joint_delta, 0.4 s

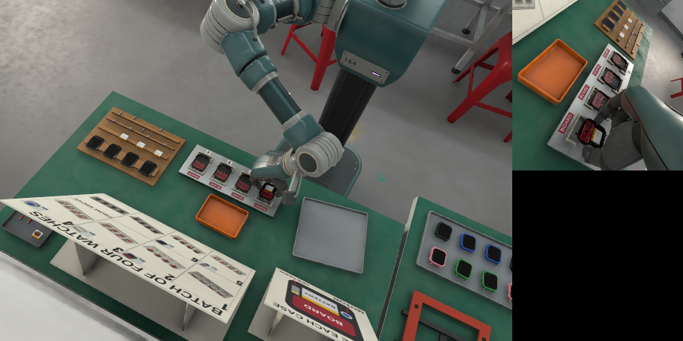R joints 108 15 -112 93 -85 99 -23, 516 -24 42, -2 14 -99, 10 -98 -14, 21, tips 15 22 124, 15 71 126, 7 45 63, -10 42 56, -22 42 51. Torso joints 553. Base. Camera 892 91 827, -45 -19 -87, -53 85 9

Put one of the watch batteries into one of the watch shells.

R500450475475493543513485t500509499i501491498m500500500r500500500l501500500 B500500500
